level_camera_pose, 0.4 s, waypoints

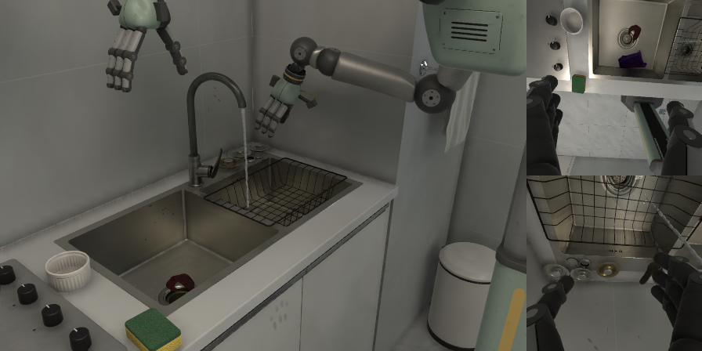R 32 464 1359, -34 93 15, -48 -4 -88, 97, tips 0 -60 145, 23 55 146, 0 55 146, -23 55 146. L -212 212 911, 0 100 0, 64 0 77, 126, tips 0 76 145, 23 -74 147, 0 -74 147, -23 -74 147. Camera 826, 0 42 91, 100 0 0
R508616590466593515452496412097t500500500i500500500m500500500r500500500 L447553478500600500564500577126t500500500i500500500m500500500r500500500

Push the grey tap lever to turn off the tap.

R497622594448583520462498408095t500501500i500499500m500499500r500499500
